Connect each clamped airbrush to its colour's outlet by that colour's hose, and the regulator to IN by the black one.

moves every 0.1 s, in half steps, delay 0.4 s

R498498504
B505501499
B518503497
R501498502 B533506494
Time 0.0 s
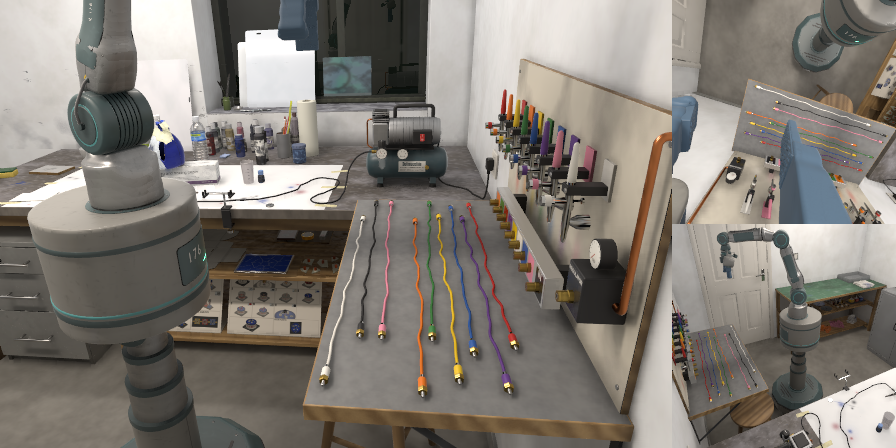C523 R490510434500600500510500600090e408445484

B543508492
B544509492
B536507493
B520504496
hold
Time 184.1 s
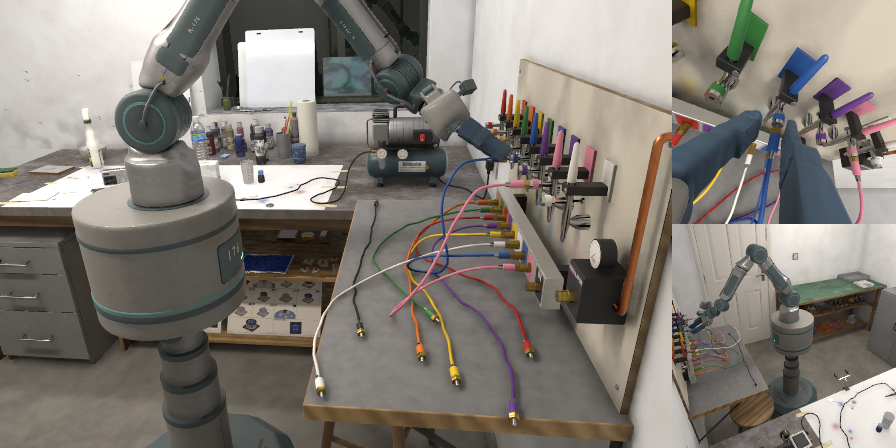C523 R580564479577554467483468407029e463460501

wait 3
R487498502501500502496
R479498504502502503500
R485502503502502503500
R497510499
R502510499501498502490
R501504502500494500500
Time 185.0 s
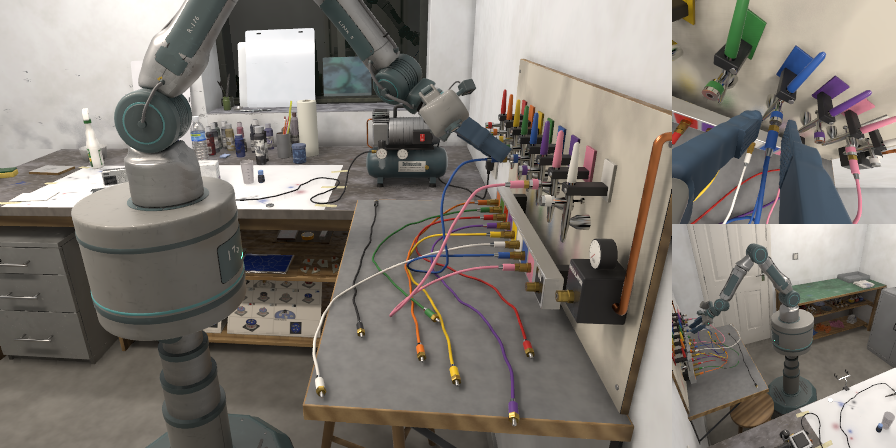C523 R579564479577555467483469407029e462459501

hold
R497498502500498500500
hold
R496498501500500500493
R497496499500500500493
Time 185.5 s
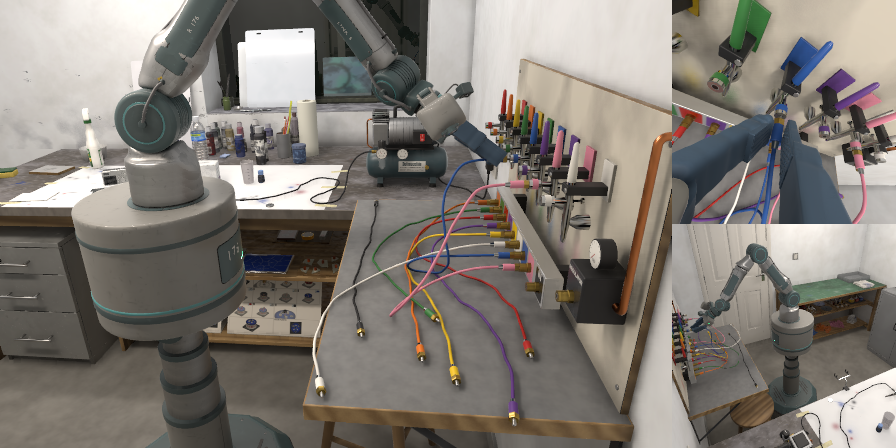C523 R578566479576556469484469406015e463459501

R497498499500500500493
hold
R496498501499500498500
R497498502499498496500
R497498502498498494500
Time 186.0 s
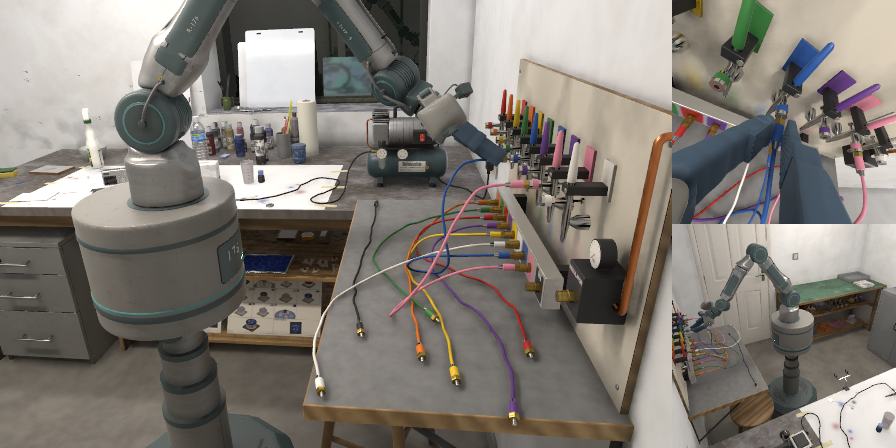C523 R578566479577556469485469406013e463459501

hold
hold
R497496502502504503500
R498496504502506506500
R507496503502504506500
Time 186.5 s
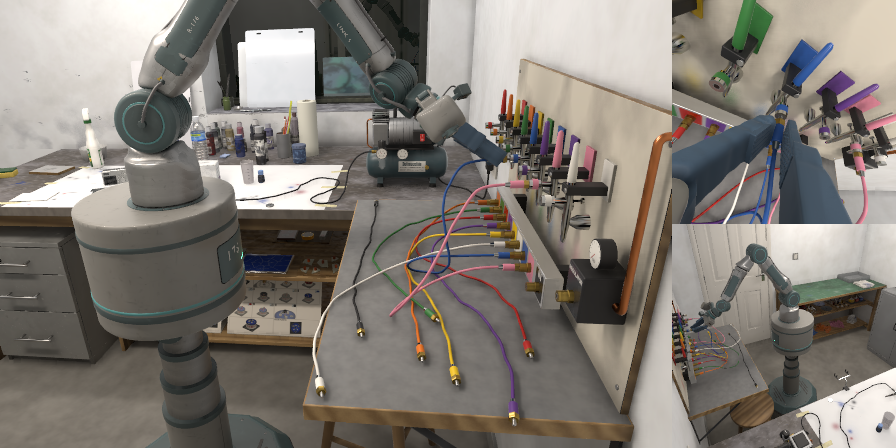C523 R578566479578554469485469406013e463460501

R517496501
R528494499
R537494497
R538494496
R534494497
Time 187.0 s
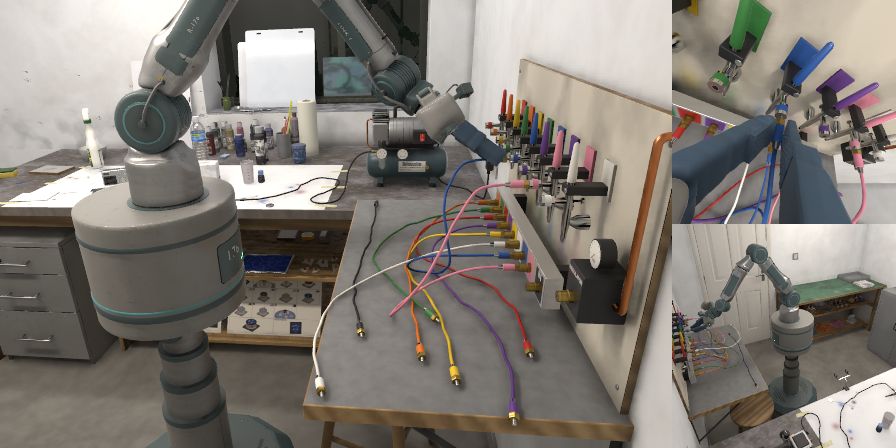C523 R578566479575557466482469407013e463460501

hold
hold
R522494497
R512496500
R501496502
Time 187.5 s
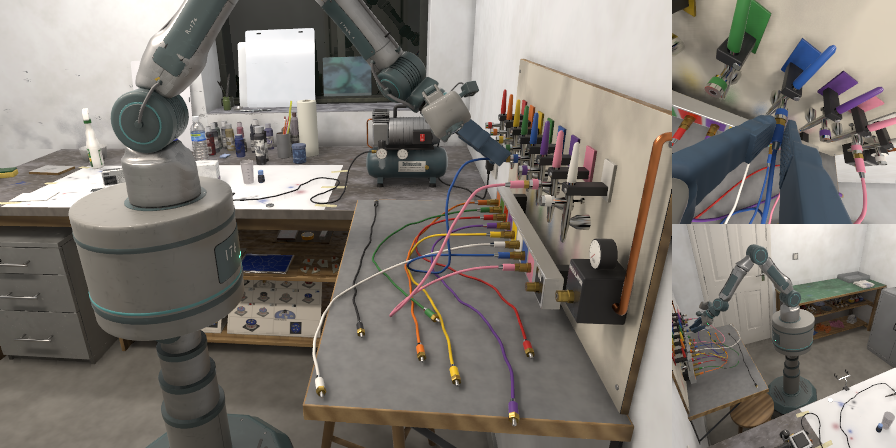C523 R579566479574559467483469406012e465461501

R492496503
R489498502
hold
hold
R496496501500500500500
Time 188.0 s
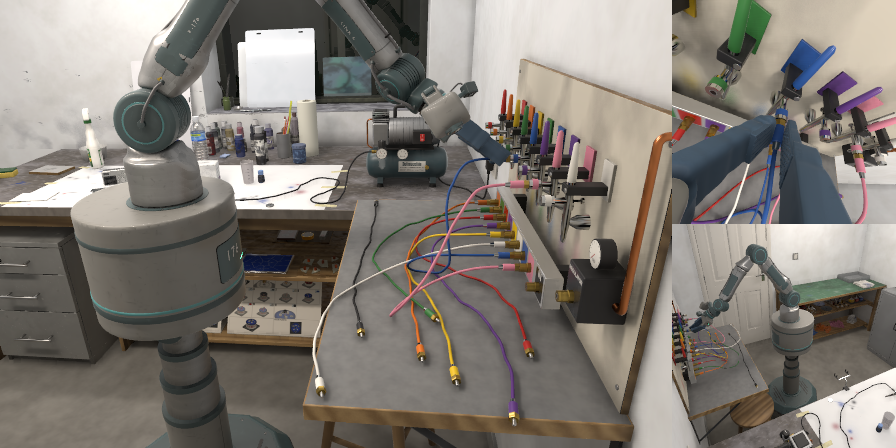C523 R579566479575557467483469407012e464461501

hold
hold
hold
R497498499
hold
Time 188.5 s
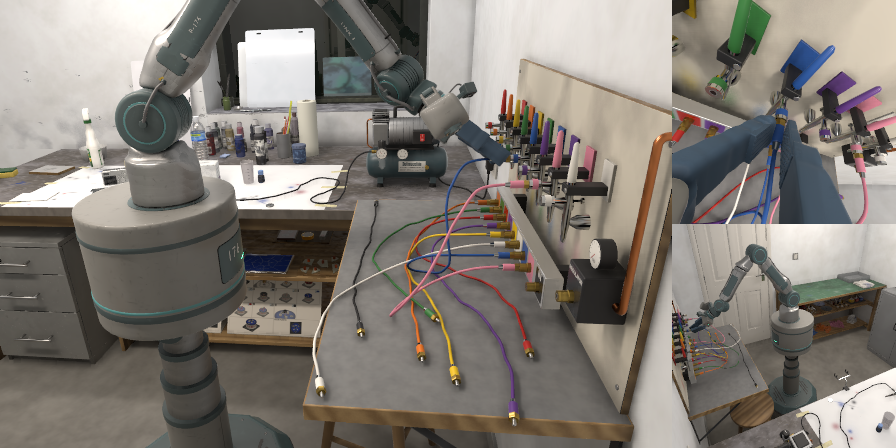C523 R579566479576556467482469407012e464460501

hold
hold
R497498499500500500510
R497498499500500500509
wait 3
R489482502
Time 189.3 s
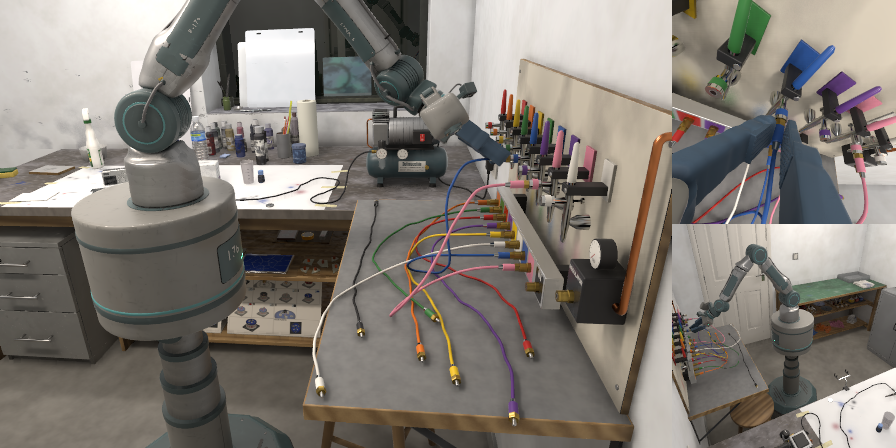C523 R579566479576556467482469407012e464460501

R477460501500500500507
R451450487502508499500
R426464465504520499500
R405480443507534500500
R392490430507542500500
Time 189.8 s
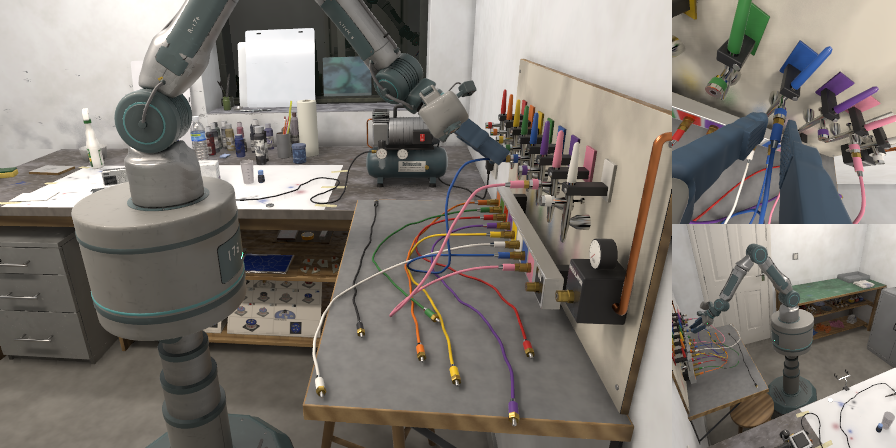C523 R578564479576556467483469407022e463460501

R383496424507546500500
R381500418509548499500
R397512405509548499500
R417530392508548497500
R449550385506544498500
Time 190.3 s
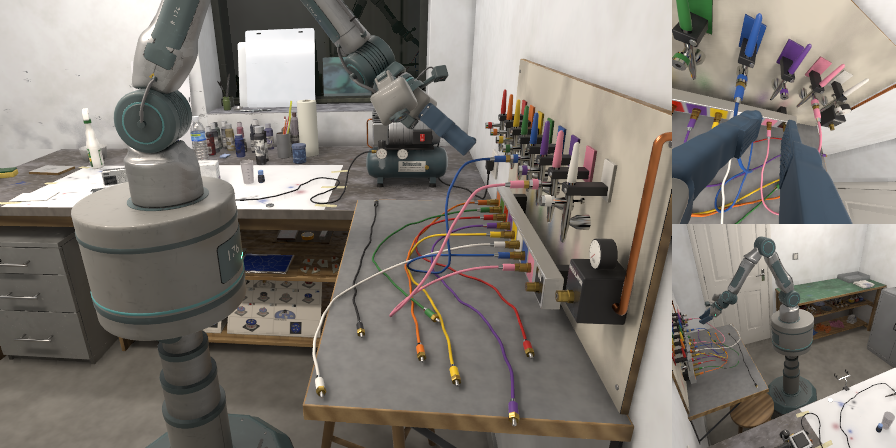C523 R557557468566558453460474412029e449451501

R478562383506540498500
R501568382503534498500
R510570384503532498500
R513572386503530498500
R515572387504530495500
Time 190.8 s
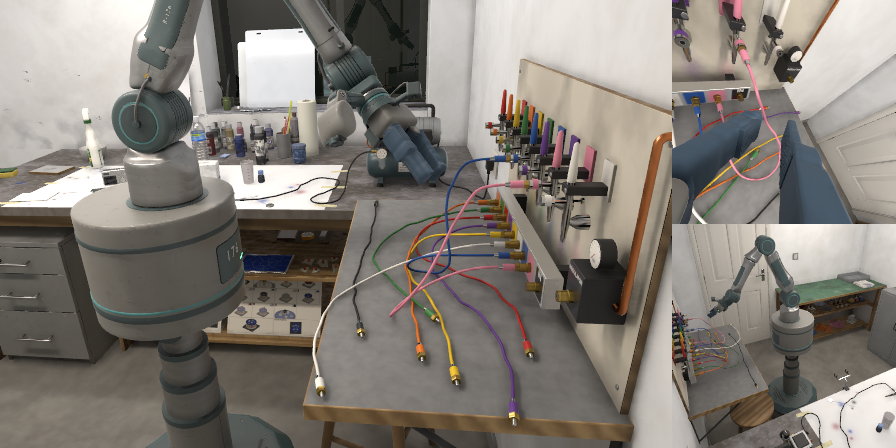C523 R536564442545561435429481433029e446450495

R517574388502528496500
R520576391502528496500
R522576409502524496500
R525572433501518494500
R526566456499512496500
